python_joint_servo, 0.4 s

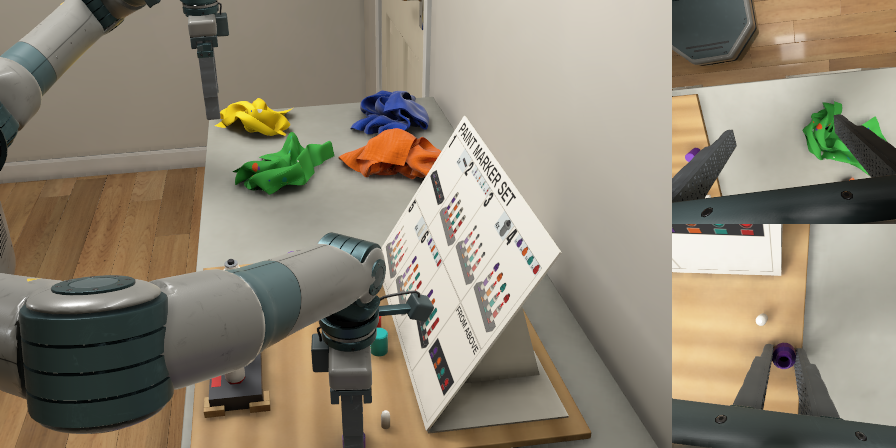R joints 111 46 -123 104 -79 70 62, 599 -294 28, 0 0 -100, -16 -99 0, 28. L joints 116 69 -87 117 -68 109 -127, 456 396 244, 0 0 -100, 0 100 0, 128. Torso joints 583. Camera 496 -974 746, 12 86 -50, 99 -16 -4
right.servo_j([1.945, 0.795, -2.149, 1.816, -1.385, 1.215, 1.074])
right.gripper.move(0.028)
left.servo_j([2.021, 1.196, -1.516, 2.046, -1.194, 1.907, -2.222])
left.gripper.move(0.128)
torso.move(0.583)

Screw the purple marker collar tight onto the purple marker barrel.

right.servo_j([1.976, 0.785, -2.112, 1.842, -1.356, 1.262, 0.908])
right.gripper.move(0.000)
